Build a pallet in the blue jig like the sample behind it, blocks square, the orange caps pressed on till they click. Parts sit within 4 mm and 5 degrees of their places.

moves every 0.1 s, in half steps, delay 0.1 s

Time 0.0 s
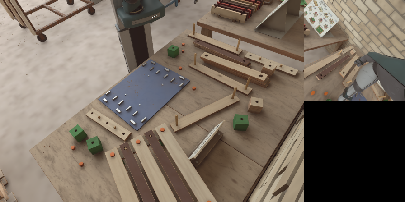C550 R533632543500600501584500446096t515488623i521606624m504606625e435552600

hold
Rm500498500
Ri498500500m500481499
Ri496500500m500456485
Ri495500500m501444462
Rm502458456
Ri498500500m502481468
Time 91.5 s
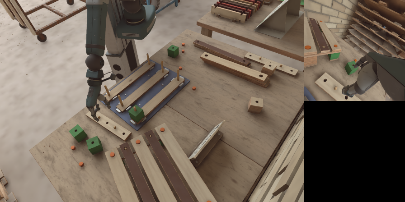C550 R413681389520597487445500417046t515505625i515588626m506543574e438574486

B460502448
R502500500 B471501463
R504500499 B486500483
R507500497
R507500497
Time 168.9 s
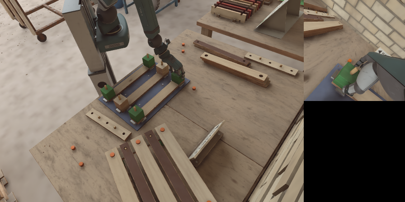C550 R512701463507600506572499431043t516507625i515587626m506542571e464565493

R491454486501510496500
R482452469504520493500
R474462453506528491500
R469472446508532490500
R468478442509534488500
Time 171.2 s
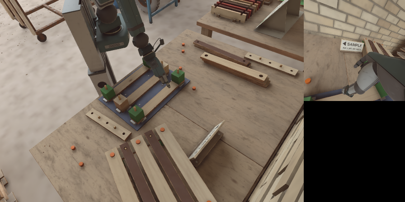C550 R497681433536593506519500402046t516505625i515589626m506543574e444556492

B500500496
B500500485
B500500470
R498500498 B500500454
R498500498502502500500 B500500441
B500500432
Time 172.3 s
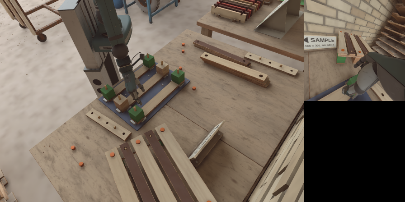C550 R462681408536593495485500401046t516505625i515589626m506543574e432556480

B500500456
B500500471
B500500487
R502500500
hold
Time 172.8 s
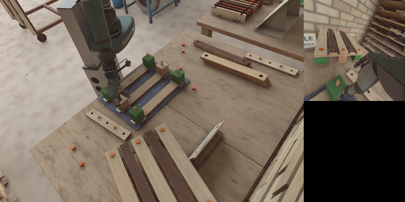C550 R445681401535593490471500404046t516505625i515589626m506543574e425556477

hold
hold
R480512498500504500500
R458524495500510500500
R432540493500516500500
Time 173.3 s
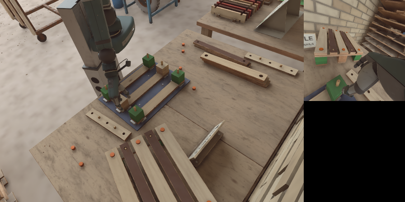C550 R444682401534593489470500404046t516505625i515589626m506543574e425557476

R412550491500520500500
R401556494500524500500
R398558496500524500500
R406562497500522500500
R417566496500518502500
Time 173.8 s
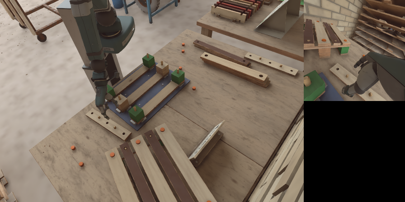C550 R424695398533593484454501411046t516505625i515589626m506543574e417564465

R447562498500512502500
R475550501
R493528503
hold
R498500500
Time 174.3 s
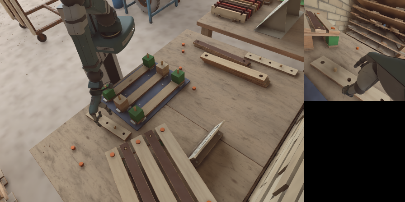C550 R412708397531593481446500416046t516505625i515589626m506543574e411575455

R500498500500500500500
hold
R500500500
R498506500
R500518500
R500528500
R500534500
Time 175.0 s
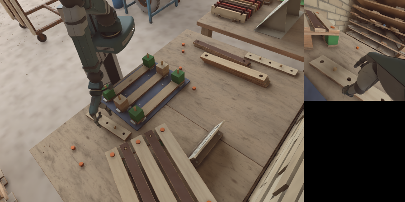C550 R412710397531593481446500416046t516505625i515589626m506543574e411576454

R500530500
R500524500
R500516500
hold
hold
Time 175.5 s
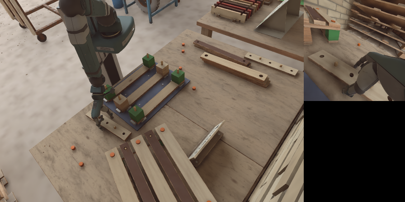C550 R412717397531593481446500416046t516505625i515589626m506543574e410582449

Rt500505500i500496500
Rt500511500i500490500
Ri500490500
Rt499510500i500489500
Rt500501500i501498500
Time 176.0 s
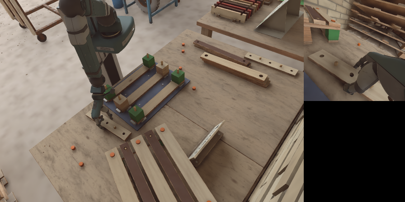C550 R412717397531593481446500416035t516513625i515581626m506543574e410582449

Rt500509499i501491499m500500498
Rt501518497i502483497m500500497
Rt501520497i501481497m500500497
Rt502523496i502478496m500500497
Rm500500497
Rm500500497
Rm500500497
hold
R500498500m500500497
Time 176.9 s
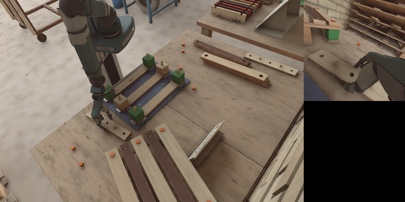C550 R412717397531593481446500416032t516514624i515579626m506544567e410582449

R500486502
R500470502m500500497
R500448500
R500428500
R500410500m500501499
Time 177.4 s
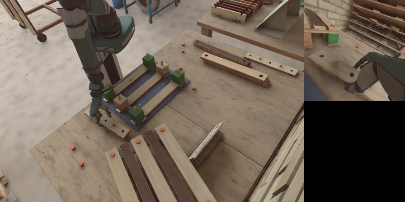C550 R412709397530593481446500416032t516514624i515579626m507544564e411577453

R500402500
R502402500
R502408500
R502428500
R500450500
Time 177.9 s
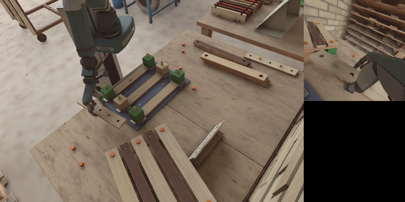C550 R412685397530593481446500416033t516514624i515579626m506545563e413560471

R500476498
R500492498
hold
hold
B499500500
B491500500
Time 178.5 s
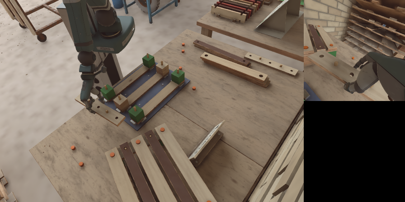C550 R412681397531593481446500416033t516514624i515579626m506545563e414556477

B476500499
B460500499
B450500499
B450500500
B458500500
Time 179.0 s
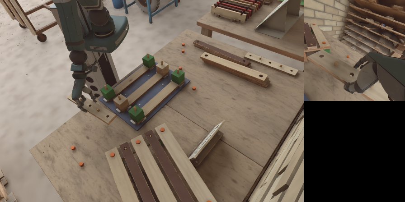C550 R398681401530593481446500416033t516514624i515579626m506545563e400556481

B472500500
B488500501
B500500509
B505500521
B505500535
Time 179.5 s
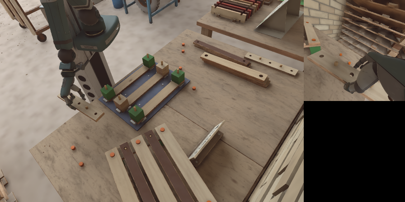C550 R387681405531593481447500415033t516514624i515579626m506545563e389556484

R498498502 B505500547
B506500558
R504498501 B508500567
B509501574
B510501579
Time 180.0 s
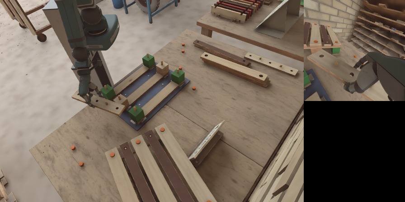C550 R412681408534593487462500407033t516514624i515579626m506545563e400556486

B510501580
B509501579
R502500500 B509501576
B508501571
B508501564
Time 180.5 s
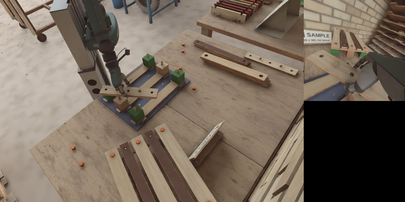C550 R450681421536593497490500401033t516514624i515579626m506545563e416556493

B506500555
R498498500 B505500543
B504500531
B502500517
R498500500 B503500503
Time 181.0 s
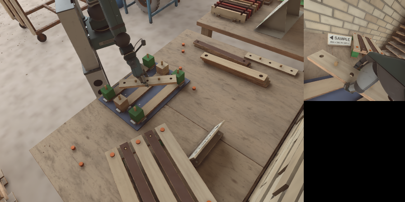C550 R472681436536593503508500400033t516514624i515579626m506545563e426556500

B509500487
B520500471
R504500501 B531499456
B540498442
R500500498 B547497432
